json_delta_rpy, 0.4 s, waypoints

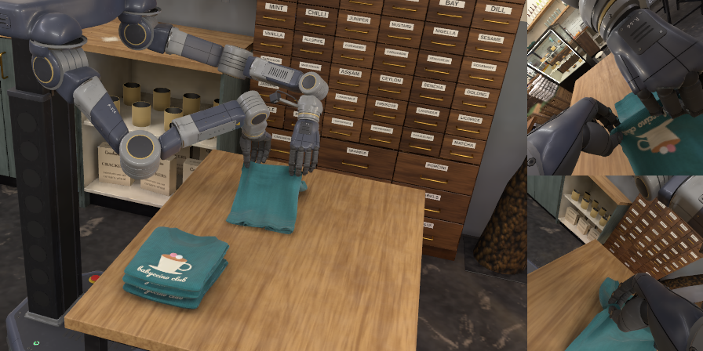R 500 30 913, 0 1 -100, -13 99 1, 0, tips 15 44 121, 22 59 125, 4 60 124, -13 57 122, -27 59 109. L 632 48 915, -1 -1 -100, -12 99 -1, 2, tips 16 -42 123, 22 -59 125, 4 -58 125, -12 -53 121, -28 -55 109. Base. Camera 897 -1461 1642, -20 87 -44, 96 27 9

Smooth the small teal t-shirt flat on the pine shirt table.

{"right": {"position": {"x": -0.1, "y": 0.1, "z": -0.3}, "thumb": {"thumb_x": 1.8, "thumb_y": 12.6, "thumb_z": -5.8}, "index": {"index_x": -1.0, "index_y": -10.6, "index_z": -4.0}, "middle": {"middle_x": 0.1, "middle_y": -2.3, "middle_z": -0.9}, "ring": {"ring_x": 0.0, "ring_y": 0.5, "ring_z": -0.1}, "little": {"little_x": 0.1, "little_y": 0.0, "little_z": 0.0}}, "left": {"position": {"x": -1.3, "y": -0.3, "z": -1.5}, "rotation": {"roll": 0.0, "pitch": 0.1, "yaw": 0.0}, "grip": 0.00, "thumb": {"thumb_x": 0.9, "thumb_y": -16.8, "thumb_z": -7.1}, "index": {"index_x": -1.2, "index_y": 13.4, "index_z": -5.0}, "middle": {"middle_x": 0.3, "middle_y": 5.7, "middle_z": -2.4}, "ring": {"ring_x": 0.0, "ring_y": -0.8, "ring_z": 0.0}, "little": {"little_x": 0.1, "little_y": 0.0, "little_z": 0.0}}, "base": {"forward": 0.0, "left": 0.1, "turn_left": 0.0}}
